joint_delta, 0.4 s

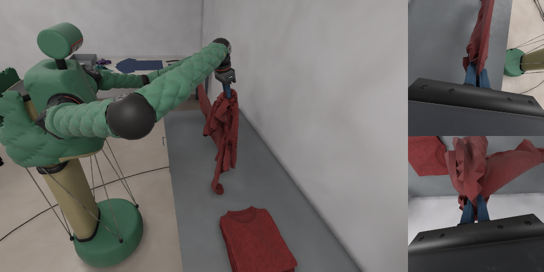R joints 123 47 -104 100 101 -87 40, 808 -242 1415, 28 0 -96, -19 98 -5, 8. L joints 54 51 -30 92 102 -99 125, 809 375 1210, 0 -63 -78, -100 0 0, 3. Torso joints 783. Base. Camera 487 -1086 1814, 21 79 -58, 98 -21 5

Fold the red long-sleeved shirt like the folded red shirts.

R469458480515492536550497 L505518500482499479474501 B500500500
